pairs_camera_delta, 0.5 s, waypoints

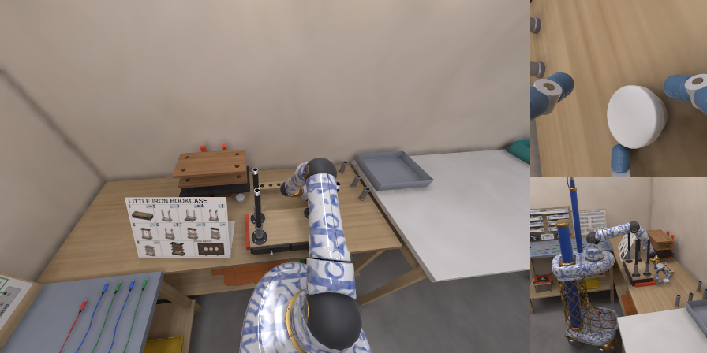R 276 99 1029, 67 15 73, -54 78 32, 79, tips 0 -48 146, 40 25 146, -40 26 146. Base. Head -6 46. Camera 1610, 0 -70 -72

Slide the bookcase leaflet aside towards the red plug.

position x=-4 y=-5 z=-9 grip=+1 thumb thumb_x=+0 thumb_y=+0 thumb_z=+0 index index_x=+1 index_y=-1 index_z=+0 middle middle_x=-1 middle_y=-1 middle_z=+0 | base forward=+0 left=+0 turn_left=+0.0
